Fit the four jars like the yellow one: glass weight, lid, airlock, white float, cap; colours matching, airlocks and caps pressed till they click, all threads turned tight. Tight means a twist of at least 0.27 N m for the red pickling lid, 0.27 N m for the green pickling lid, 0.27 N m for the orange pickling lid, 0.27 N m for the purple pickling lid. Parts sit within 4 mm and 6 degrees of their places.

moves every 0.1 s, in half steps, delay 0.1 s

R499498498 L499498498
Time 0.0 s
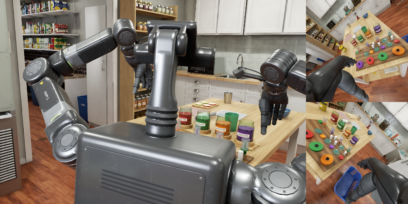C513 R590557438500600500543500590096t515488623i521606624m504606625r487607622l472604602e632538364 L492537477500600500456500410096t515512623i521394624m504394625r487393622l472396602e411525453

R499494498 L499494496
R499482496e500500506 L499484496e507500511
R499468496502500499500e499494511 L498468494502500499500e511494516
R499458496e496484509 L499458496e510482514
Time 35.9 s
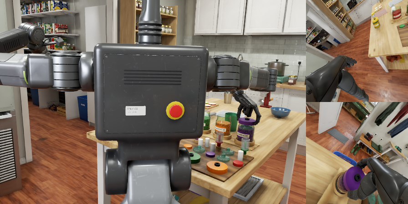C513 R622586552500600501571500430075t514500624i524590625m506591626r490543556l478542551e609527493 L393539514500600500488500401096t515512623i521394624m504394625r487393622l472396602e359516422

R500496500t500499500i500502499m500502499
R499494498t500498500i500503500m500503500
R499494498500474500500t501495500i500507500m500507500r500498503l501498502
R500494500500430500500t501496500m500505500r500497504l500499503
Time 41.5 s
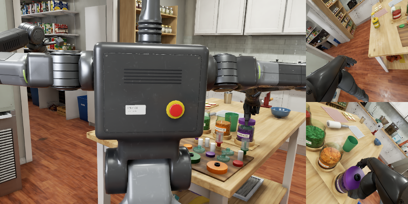C513 R621586552500600500555500583073t514503624i524591625m506591625r490541557l479541551e630520459 L393539514500600501488500401096t515512623i521394624m504394625r487393622l472396602e359515422

R501508504500600500500t504535496r500502499
R502506501499600498500
R502506501500600500500
R502508501498598501500
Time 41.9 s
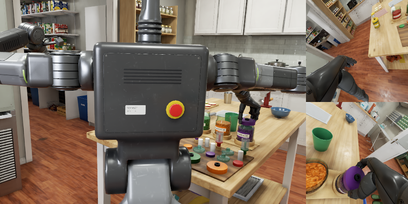C513 R621586552500600501593500536073t514503624i524591625m506591625r490543556l478542551e626524470 L393539514500600501488500401096t515512623i521394624m504394625r487393622l472396602e359515422

R502508501498600501500
R502506499498598499500
R502506499499598498500
R502506499500568500500
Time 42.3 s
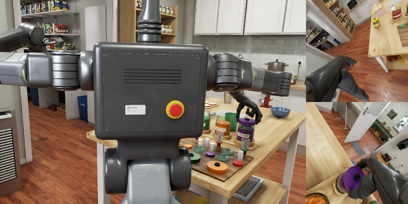C513 R621586552500600501595500468073t514503624i524591625m506591625r490543556l478542551e616530484 L393539514500600501488500401096t515512623i521394624m504394625r487393622l472396602e359515422

R502506499500532500500
hold
Rt506535496i498481499
R502500499t505530498i498484500m500486499
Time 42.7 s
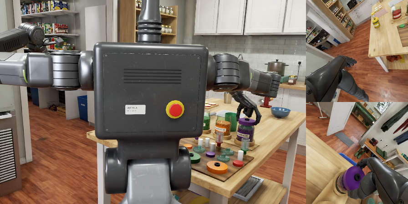C513 R621586552500600501581500441073t515503624i524591625m506591625r490543556l478542551e611531490 L393539514500600500488500401096t515512623i521394624m504394625r487393622l472396602e359515422

Rt501513500i499493500m500494500
Rt499500500i501500500m500501500
Rt499499500i501501500
R502498499t499499500i500502500m500502500
